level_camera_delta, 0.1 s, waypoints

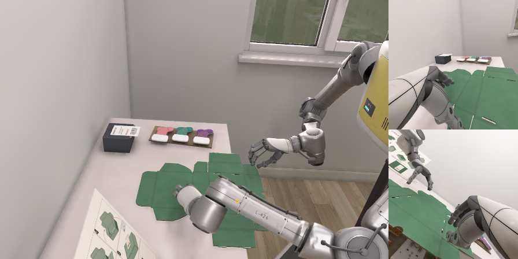R 285 734 949, -56 83 -1, -83 -56 -2, 17, tips 16 35 133, 25 67 135, 7 69 135, -11 71 131. L 54 739 731, 23 85 48, 68 21 -70, 104, tips 9 10 133, 24 -108 136, 6 -112 135, -11 -113 131. Base. Camera 1598, 3 53 85, 100 -6 0

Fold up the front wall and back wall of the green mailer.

R518499489500500507503t500499500i500500500m500501500r500500500 L499500500499499500500t500500500i500495498m500500500 B500500500
